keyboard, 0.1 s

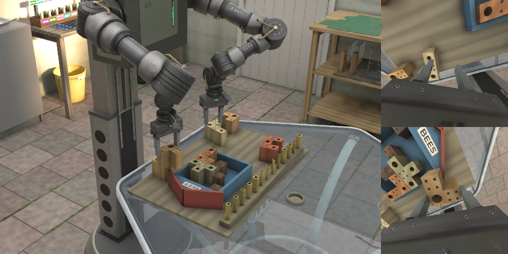R -78 877 1473, 0 100 0, -80 1 -61, 71. L 102 908 1761, 0 100 -1, -92 0 -38, 53. Base. Camera 1772, 0 47 88, 100 -1 0

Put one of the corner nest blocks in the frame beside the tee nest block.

R> d8 q10 x10 L> d2 f5 w13 q4
